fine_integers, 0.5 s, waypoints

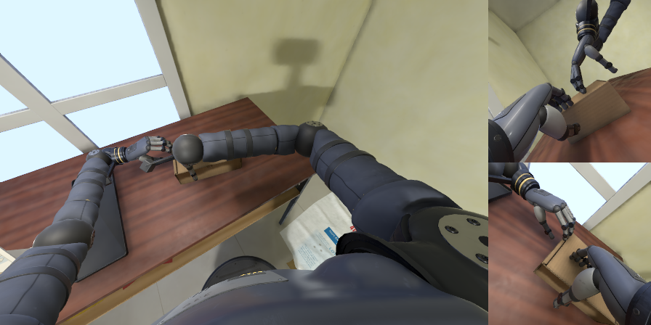R 503 66 910, 1 0 -100, 98 18 1, 91, tips 16 -3 126, 20 101 125, 4 104 124, -13 97 121, -28 95 107. L 596 150 887, 3 -77 -63, -1 63 -77, 37, tips 15 -21 125, 21 -72 125, 4 -72 125, -12 -73 122, -28 -74 109. Base. Head -16 54. Camera 119 -21 1407, 56 -16 -81, -28 -96 0
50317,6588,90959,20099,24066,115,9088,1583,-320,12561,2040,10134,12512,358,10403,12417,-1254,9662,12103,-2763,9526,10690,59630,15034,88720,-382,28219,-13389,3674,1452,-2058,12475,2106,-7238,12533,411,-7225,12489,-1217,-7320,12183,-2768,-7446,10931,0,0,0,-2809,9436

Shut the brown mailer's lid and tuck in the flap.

50152,5505,93389,19651,24224,538,7055,1477,393,12408,2102,8769,12533,390,8892,12507,-1254,8262,12203,-2763,8327,10890,59540,15428,90157,-1662,27876,-13205,2356,1559,-3227,12275,2105,-6690,12486,393,-6927,12496,-1217,-6720,12183,-2768,-6945,10931,1,-1,3,-2800,9434
